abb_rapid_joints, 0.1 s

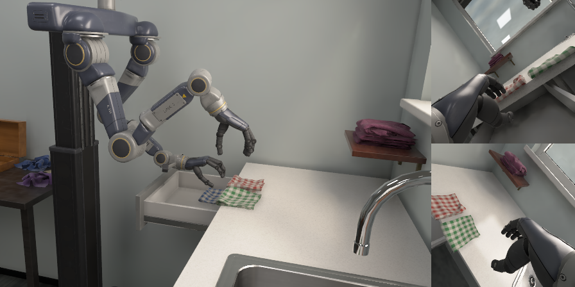R joints 6 32 -7 98 18 -95 -17, 536 -152 1126, 0 0 -100, 91 42 0, 65, tips 15 7 124, 21 87 126, 4 86 125, -12 87 122, -28 89 109. L joints 12 -26 -17 80 10 31 -15, 420 133 920, 74 0 -67, -67 0 -74, 46, tips 15 -16 125, 21 -77 125, 4 -78 125, -13 -78 121, -28 -79 109. Torso joints 772. Base. Camera 749 -1254 1442, -23 94 -25, 97 25 5
T_ROB_R: MoveAbsJ [5.8,31.8,-6.7,98.2,18.0,-94.7,-16.9], vmax, fine, tool0;
T_ROB_R: g_MoveTo 64.7;
T_ROB_R: Set_thumb [15.0,6.8,124.4];
T_ROB_R: Set_index [20.7,86.6,125.5];
T_ROB_R: Set_middle [3.8,86.5,125.1];
T_ROB_R: Set_ring [-12.1,86.7,121.9];
T_ROB_R: Set_little [-27.9,88.9,109.2];
T_ROB_L: MoveAbsJ [11.7,-25.8,-17.4,79.6,9.6,30.9,-15.5], vmax, fine, tool0;
T_ROB_L: g_MoveTo 46.4;
T_ROB_L: Set_thumb [15.3,-16.1,124.6];
T_ROB_L: Set_index [20.9,-77.4,125.3];
T_ROB_L: Set_middle [4.0,-77.7,125.0];
T_ROB_L: Set_ring [-12.7,-78.1,121.3];
T_ROB_L: Set_little [-27.7,-79.4,109.4];
Set_torso [771.9];
Set_base [0.0,0.0,0.0];

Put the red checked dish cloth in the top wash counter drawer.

T_ROB_R: g_MoveTo 64.8;
T_ROB_R: Set_index [20.6,86.8,125.5];
T_ROB_R: Set_middle [3.9,86.7,125.2];
T_ROB_R: Set_ring [-12.1,86.9,122.0];
T_ROB_R: Set_little [-27.7,88.8,109.2];
T_ROB_L: MoveAbsJ [12.4,-25.2,-18.4,79.1,10.0,31.2,-16.1], vmax, fine, tool0;
T_ROB_L: g_MoveTo 46.6;
T_ROB_L: Set_thumb [15.2,-16.5,124.6];
T_ROB_L: Set_index [20.9,-77.5,125.0];
T_ROB_L: Set_middle [3.9,-78.6,124.4];
